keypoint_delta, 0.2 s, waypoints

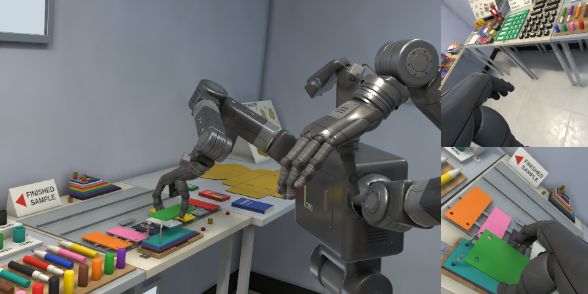R -88 456 1403, 0 100 0, -87 0 50, 53, tips 15 12 124, 24 81 125, 6 81 125, -10 43 56, -22 42 50. L 169 201 793, 0 100 0, 95 0 31, 96, tips 15 12 123, 21 -106 124, 4 -106 125, -13 -107 122, -28 -104 102. Base. Camera 556, 2 19 98, 100 -10 0

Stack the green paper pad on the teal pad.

R497502490486500507510500493t501514499i499493499m500494499r500499500l501499500 L501500500 B500500500
